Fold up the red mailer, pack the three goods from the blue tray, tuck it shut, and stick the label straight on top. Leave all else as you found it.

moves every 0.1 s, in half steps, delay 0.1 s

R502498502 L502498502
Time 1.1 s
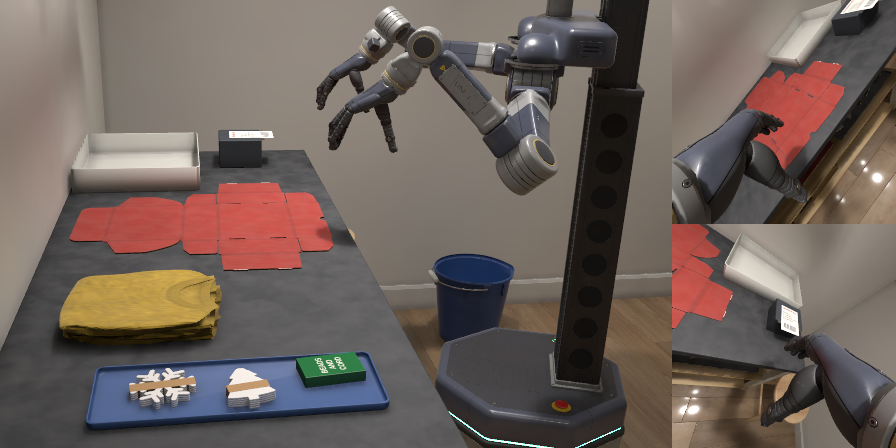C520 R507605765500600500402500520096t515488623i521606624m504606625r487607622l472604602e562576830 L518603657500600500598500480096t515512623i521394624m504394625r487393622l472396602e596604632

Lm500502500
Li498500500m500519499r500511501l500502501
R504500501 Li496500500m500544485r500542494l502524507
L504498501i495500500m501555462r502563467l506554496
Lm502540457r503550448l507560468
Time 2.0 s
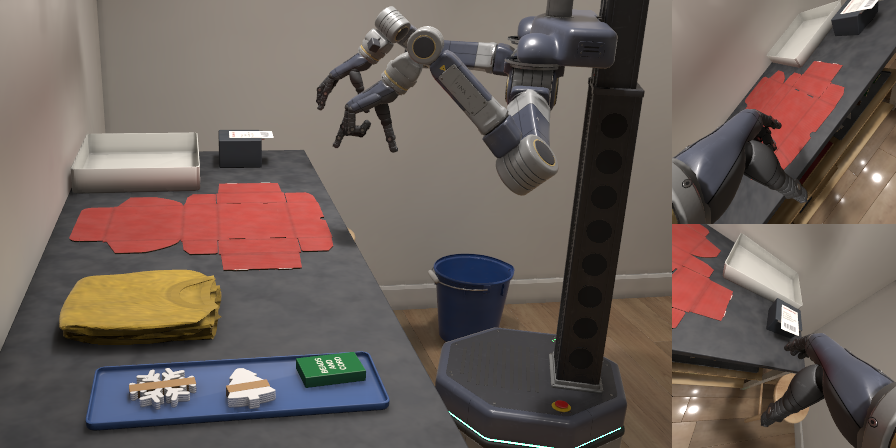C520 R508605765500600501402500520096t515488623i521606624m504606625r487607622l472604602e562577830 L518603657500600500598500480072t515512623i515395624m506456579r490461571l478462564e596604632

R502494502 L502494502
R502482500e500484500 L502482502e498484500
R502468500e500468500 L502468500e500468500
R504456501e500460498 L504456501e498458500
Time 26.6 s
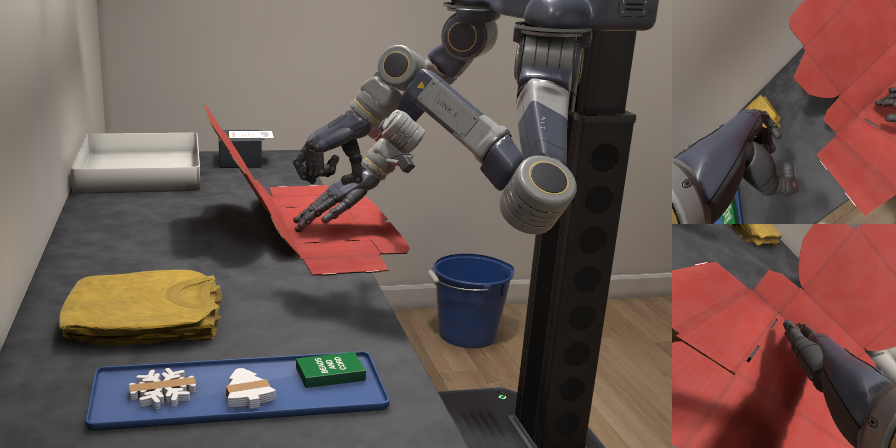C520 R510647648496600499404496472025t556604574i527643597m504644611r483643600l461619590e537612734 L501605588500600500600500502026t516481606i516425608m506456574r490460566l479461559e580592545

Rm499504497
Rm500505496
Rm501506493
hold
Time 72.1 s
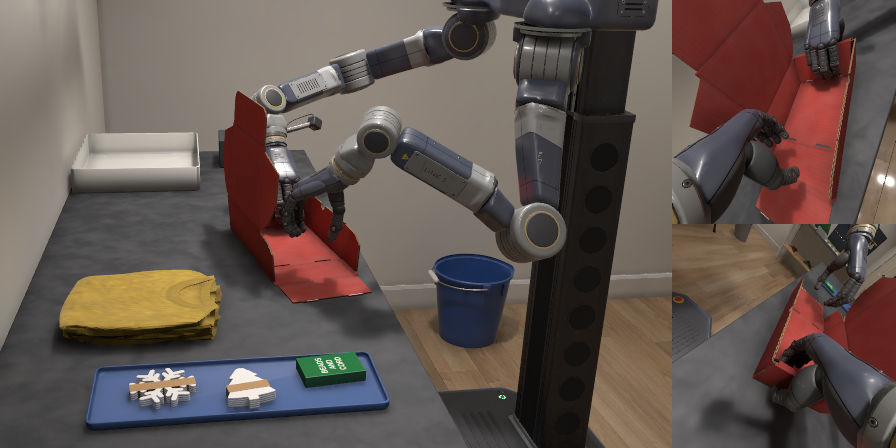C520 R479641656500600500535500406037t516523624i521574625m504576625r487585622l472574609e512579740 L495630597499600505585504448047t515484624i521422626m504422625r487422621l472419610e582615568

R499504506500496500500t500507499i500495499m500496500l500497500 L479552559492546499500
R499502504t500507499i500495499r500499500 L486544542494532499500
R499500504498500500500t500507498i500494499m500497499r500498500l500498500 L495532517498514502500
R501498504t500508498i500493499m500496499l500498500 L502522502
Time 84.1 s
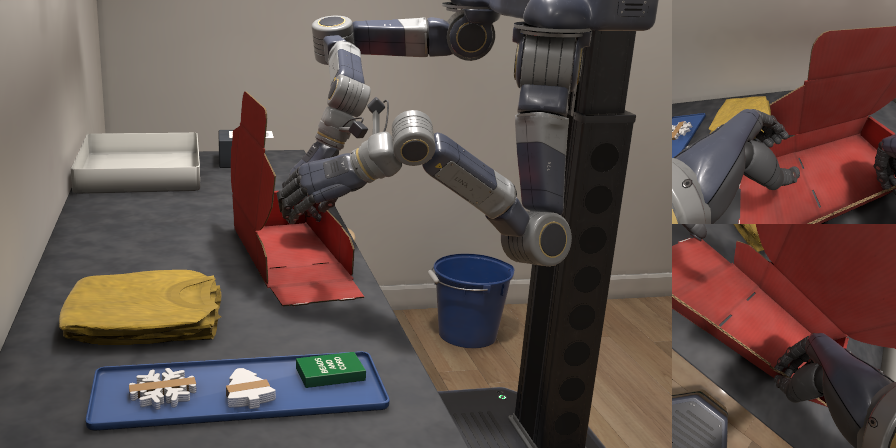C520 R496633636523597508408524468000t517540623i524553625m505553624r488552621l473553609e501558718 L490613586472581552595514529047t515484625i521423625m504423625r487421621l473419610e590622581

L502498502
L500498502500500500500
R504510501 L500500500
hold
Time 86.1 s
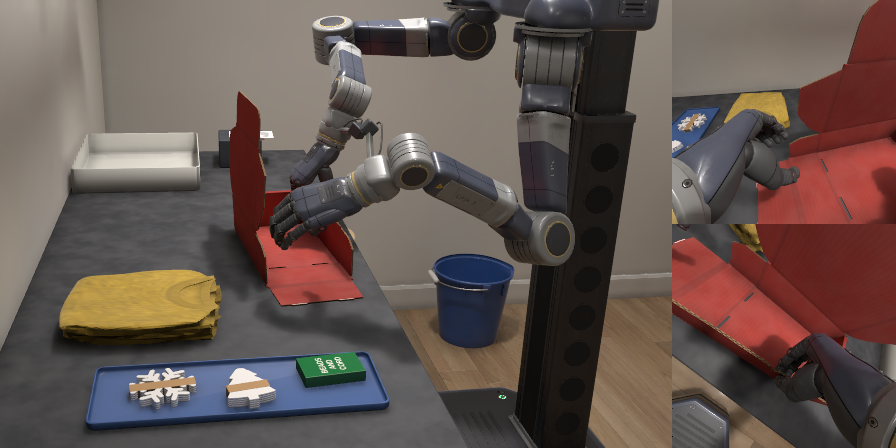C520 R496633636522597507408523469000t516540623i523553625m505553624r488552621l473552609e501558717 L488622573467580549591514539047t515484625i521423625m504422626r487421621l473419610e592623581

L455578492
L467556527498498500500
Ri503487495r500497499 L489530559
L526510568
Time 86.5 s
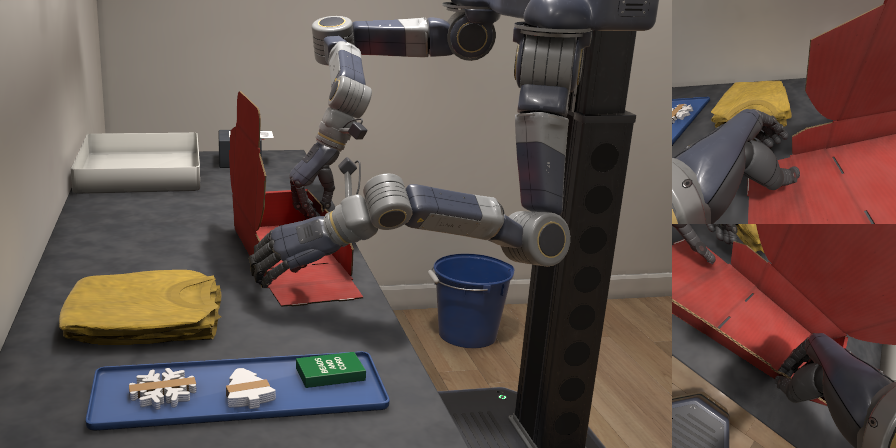C520 R496633636522597507408524468000t515540623i518553624m504553623r488552621l473552609e501558717 L480637576467581549591514539048t515484625i521423625m504422626r487421621l473419610e591624585

L554502562
Ri500485493r501496498 L553500564503504496500
L538502574505508493500
L511502577510508492500i501501500
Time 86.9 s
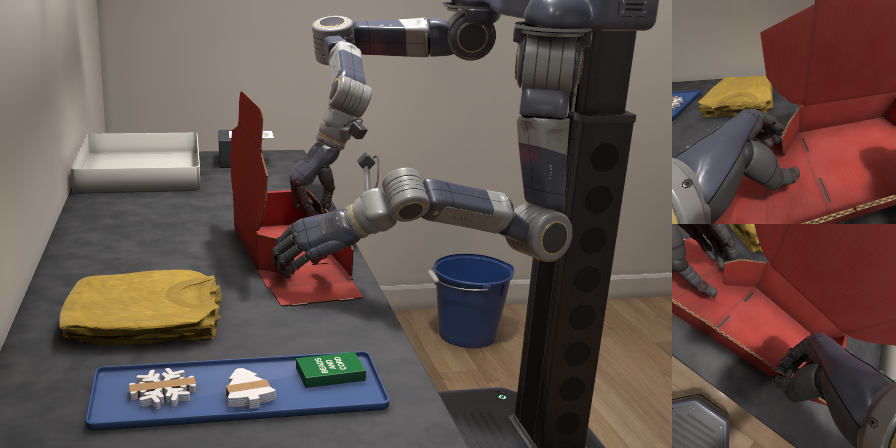C520 R496633636522597507408523469000t516540623i522553625m504553623r488552621l473552609e501558717 L490637588469581550592512538048t515484625i521421625m504422626r487421621l473419610e596627600

L484500576512508492500
Rt502528486r500497499 L467500559507506495500
L458500539i500501500e479496445
L457498525e476492443
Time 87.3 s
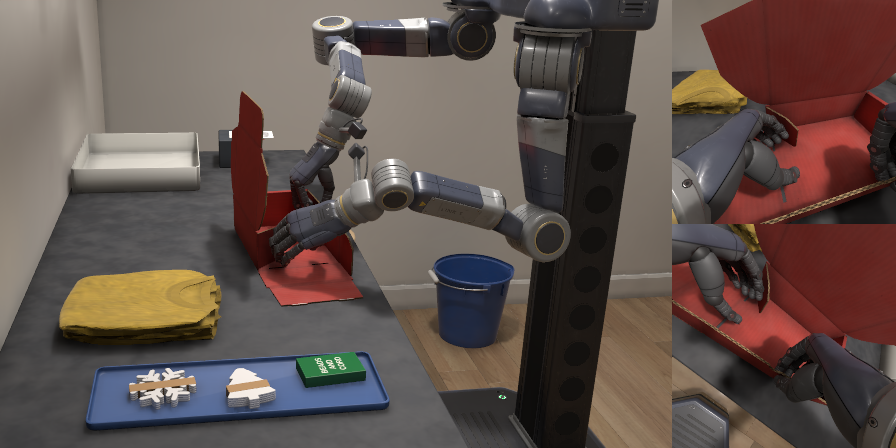C520 R496633636522597507408523469000t517540623i523553625m504553623r488552621l473552609e501558717 L484638604475579556594506534047t515485625i521423625m504422626r487421621l473419610e594626596

L467498512e477492457
L512498492m500500499
L557500467i500499500
L563498442495496503500
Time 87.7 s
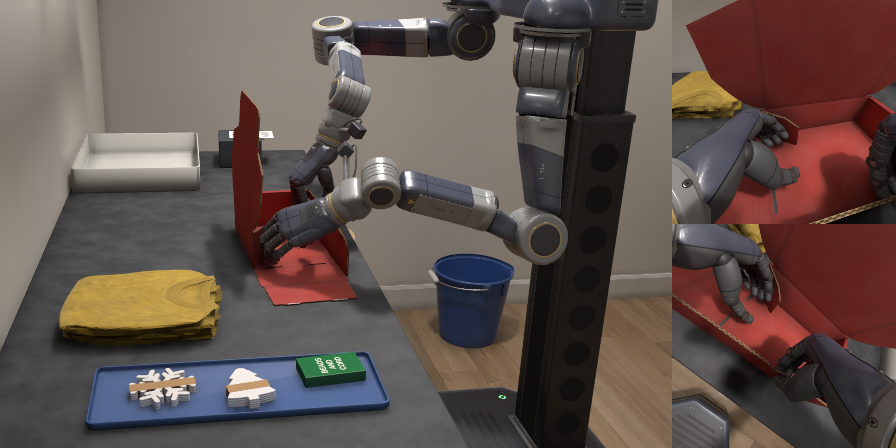C520 R496633636522597507408523469000t517540623i523553625m504553623r488552621l473552609e501558717 L486638602475579556594506534047t515485625i521423625m504422625r487421621l473419610e596627598

Ri497484492 L552494424491494504500
L546490411491496504500
L547486409493496507500
Rt500528486i492483491m500495498 L557488429495496505500
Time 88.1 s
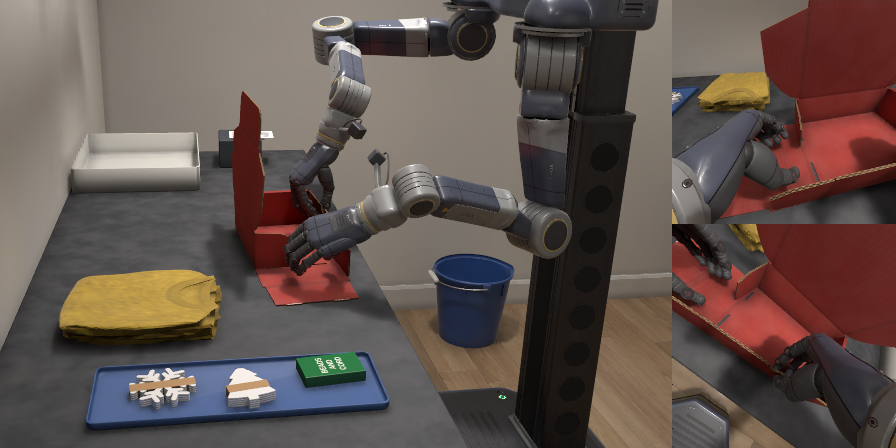C520 R496633636522597507408523469000t519540623i528552624m504552623r488551621l473552609e501558717 L495636586470581551592511537047t515485625i521422625m504422625r487421621l473419610e598627605

L566492461497498504500
L557498510500498502500
Ri497484492 L536506547
L488508545
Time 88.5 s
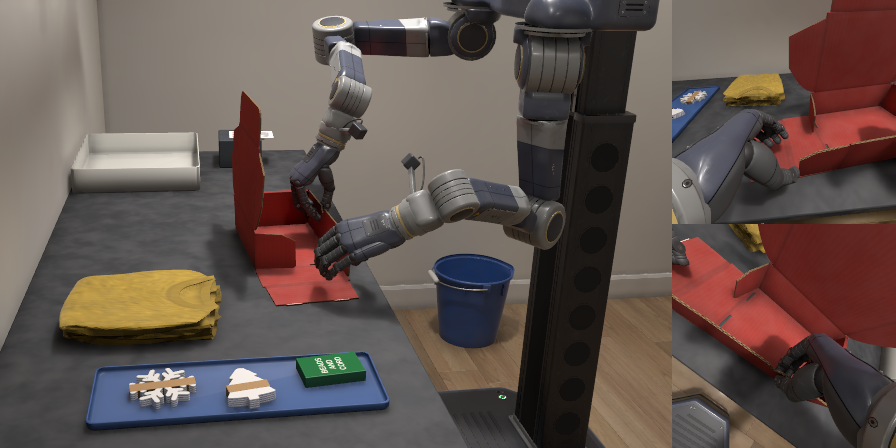C520 R496633636522597507408523469000t516540623i522553624m504553623r488552621l473552609e501558717 L508635583466580549591514539047t515485625i521422625m504422625r487421621l473419610e598626620

L440506528
L418504524501504496500
L419502532503504494500t500499500
L434500551511508494500e485498400
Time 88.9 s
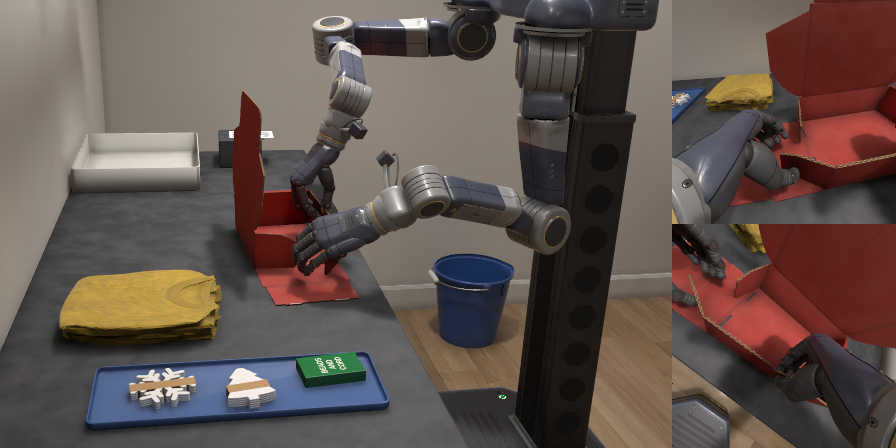C520 R496633636522597507408524469000t516540623i521553624m504553623r488552621l473552609e501558717 L493636589470581550592511537049t514486625i521422625m504422625r487421621l473419610e598627604

L453500569520512491500t501498500
L479502569524510492500
L502500567523508496500
L516498556516504499500t502499500
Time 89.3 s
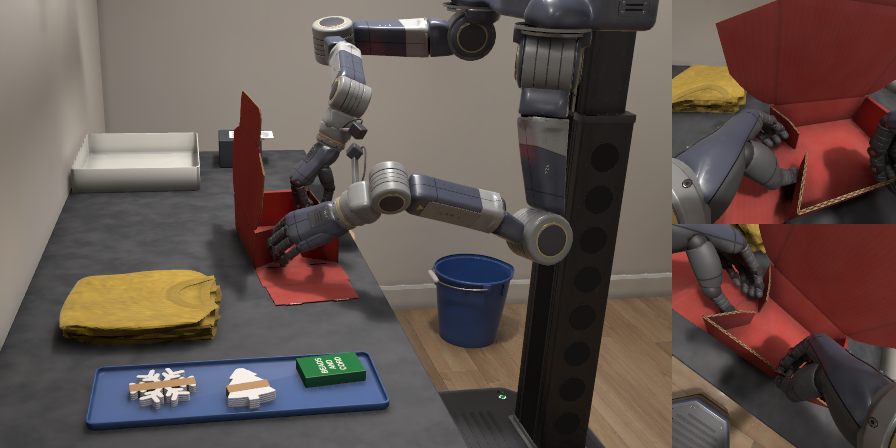C520 R496633636523597507408524469000t516540623i521553624m504553623r488552621l473552609e501558717 L487637603478574563595501531047t514484624i521422625m504422625r487421621l473419610e595626593

L519490540510502502500
L511460508506500503500t502500500
L500426476t502501500
L506422456496498501500t501502500
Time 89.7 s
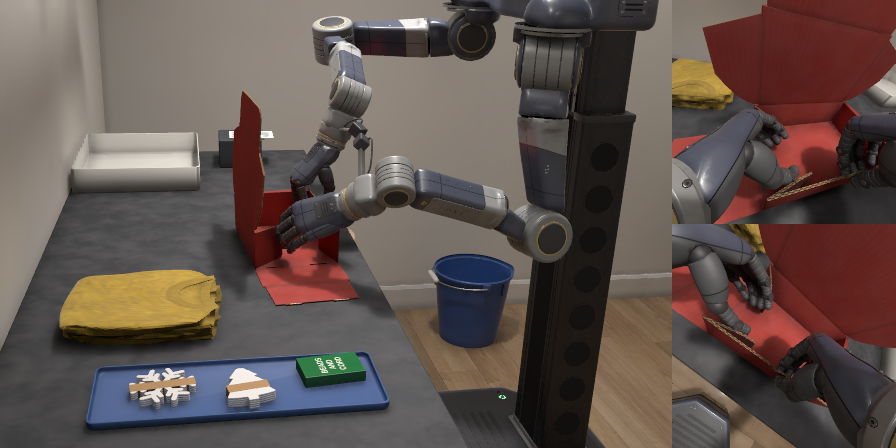C520 R496633636522597507408523468000t516540623i521553624m504553624r488552621l473552609e501558717 L489630608478569569595500530045t516482624i521422625m504422625r487421621l473419610e596627599

L521436451489496502500
L538466436481490507500t499501500
L551494422476488508500
L556508416481490507500
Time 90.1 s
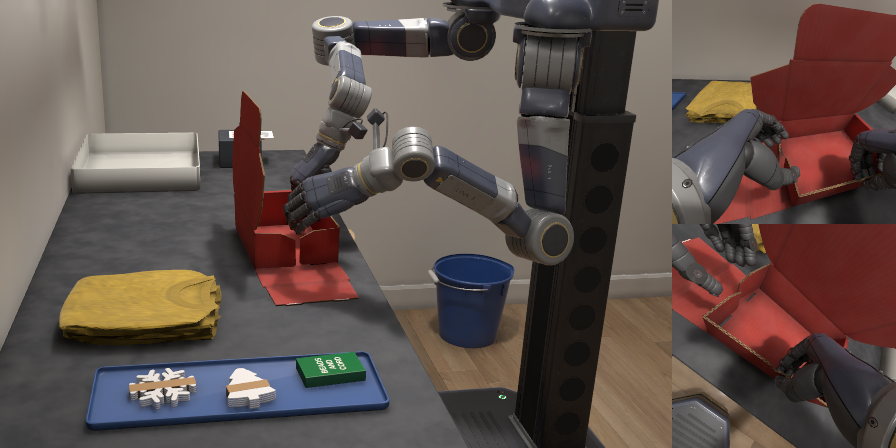C520 R496633636522597507408524469000t516540623i521553624m504553624r488552621l473552609e501558717 L495620594472575559593507535047t516484624i521422625m504422625r487421621l473419610e595626592

L554514416487494504500
L556522416498500502500
L555526418507504497500e507498481
L555526420511504496500e511496463
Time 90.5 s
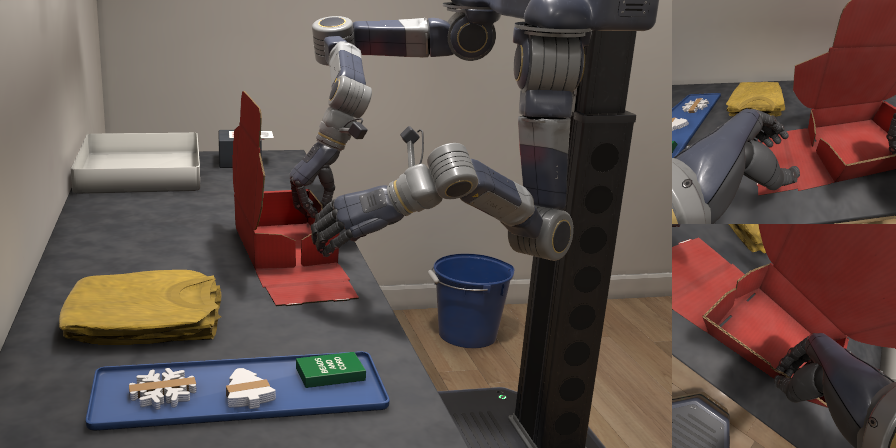C520 R496633636522597507408524469000t516540623i521553624m504553624r488552621l473552609e501558717 L509624573469578555592511537047t515484624i521422625m504422625r487421621l473419610e598627599

L552524426511504498500
Rt501528486i499485493m501494497 L538516448509504497500
L522510469507502497500
L511504486
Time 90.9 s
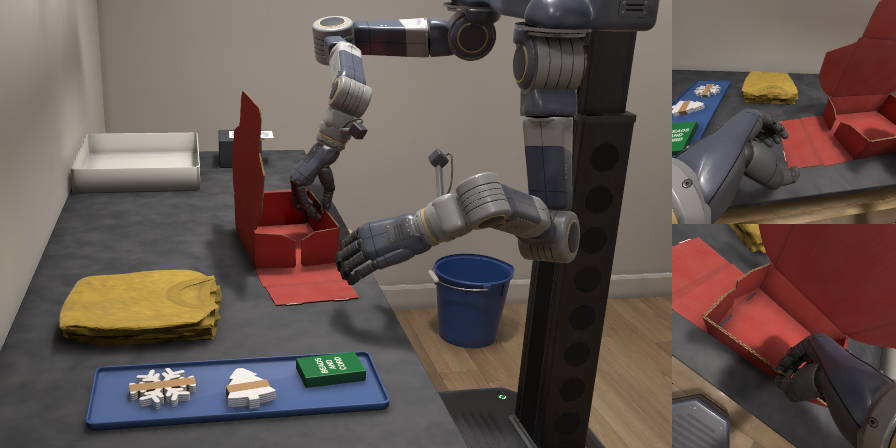C520 R496633636522597507408524469000t516540623i523553624m505553623r488552621l473552609e501558717 L517628561472574561593506536047t515484624i521422625m504422625r487421621l473419610e600626592

hold
Ri497484492 L500500502
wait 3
Ri495483492
L499498504
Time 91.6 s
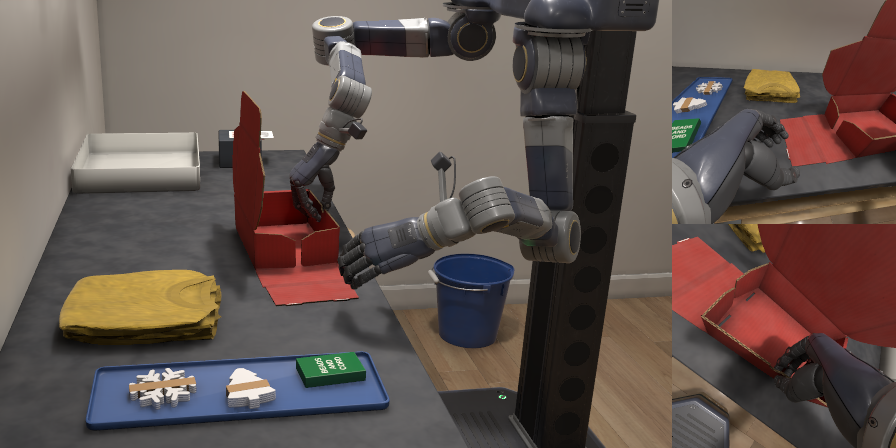C520 R496633636522597507408524469000t517540623i525553624m505553623r488552621l473552609e501558717 L517628560472574561593506536047t515484624i521422625m504422625r487421621l473419610e600626592

hold
Ri498484492
L502500500
hold
R502504502503498496500 L502502500500502500500
